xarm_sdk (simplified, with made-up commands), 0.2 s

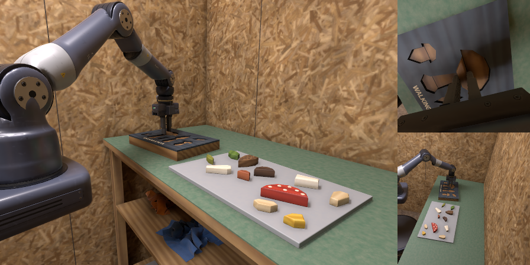R 638 176 57, 0 -1 -100, 99 -11 0, 16. Camera -89 -609 286, 75 62 -22, 64 -77 0
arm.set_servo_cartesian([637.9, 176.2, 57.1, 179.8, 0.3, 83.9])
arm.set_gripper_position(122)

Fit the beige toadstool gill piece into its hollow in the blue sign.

arm.set_servo_cartesian([637.6, 176.1, 56.2, 179.9, 0.3, 84.1])
arm.set_gripper_position(238)
